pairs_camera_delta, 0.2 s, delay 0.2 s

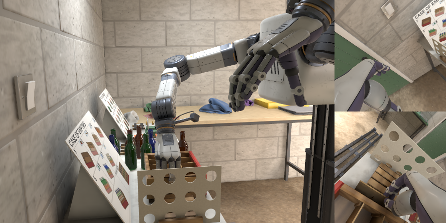R 18 207 919, 0 97 26, 13 25 -96, 0, tips 16 40 123, 23 53 125, 7 53 124, -10 40 61, -21 39 55. L 172 -18 496, 2 98 19, 99 -4 12, 96, tips 15 12 123, 21 -106 124, 4 -106 125, -13 -107 122, -28 -104 102. Base. Camera 467, -2 -98 -19

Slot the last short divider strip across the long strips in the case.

R: position x=+0 y=-72 z=-8 rotation rx=-0.5 ry=+0.0 rz=-0.2 thumb thumb_x=+2 thumb_y=+17 thumb_z=-7 index index_x=-2 index_y=-10 index_z=-4 middle middle_x=-1 middle_y=-8 middle_z=-4 ring ring_x=+0 ring_y=+1 ring_z=-3 little little_x=+0 little_y=+1 little_z=-2 | L: position x=+1 y=+0 z=+0 | base forward=+0 left=+0 turn_left=+0.0
